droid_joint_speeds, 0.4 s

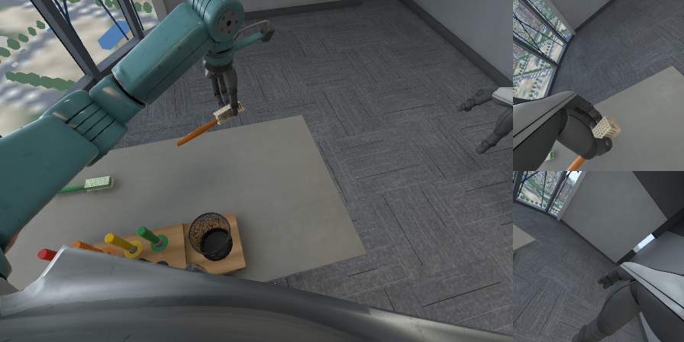R joints 67 73 -68 95 69 -41 17, 560 -411 218, 14 2 -99, 98 17 14, 96, tips 15 -9 124, 21 103 125, 4 102 125. L joints 64 19 -47 86 41 -115 83, 524 147 213, -34 -26 -90, -67 -61 42, 23, tips 15 -27 124, 21 -65 125, 4 -66 125. Torso joints 326. Base. Head 10 60. Camera 128 12 616, 50 9 -86, 18 -98 0

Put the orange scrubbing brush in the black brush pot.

[0.00, 0.00, 0.00, 0.00, 0.00, 0.00, 0.00, 0.00, 0.000, 0.000, 0.000, 0.000, 0.000, 0.000, 0.000, 0.000, 0.000, 0.08, 0.38, -0.03, 0.28, 0.97, 0.29, 0.04, 0.91, 0.000, 0.000, 0.000, 0.000, 0.000, 0.000, 0.000, 0.000, 0.000, 0.002, 0.000, 0.000, 0.000, 0.00, 0.00]
